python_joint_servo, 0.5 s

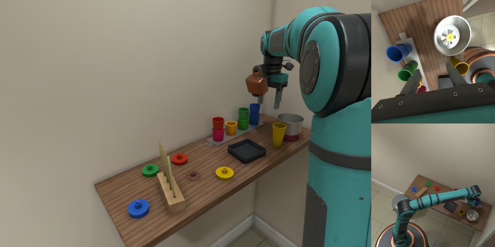R joints 51 11 87 0 82 -136, 503 -553 144, 0 0 -100, -100 9 0, 64. Base. Camera 93 217 458, 69 -58 -42, -66 -75 -6
arm.servo_j([0.898, 0.186, 1.514, 0.003, 1.436, -2.382])
arm.gripper.move(0.064)
base.move(0.000, 0.000, 0.000)

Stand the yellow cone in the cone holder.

arm.servo_j([0.945, 0.049, 1.717, 0.001, 1.375, -2.428])
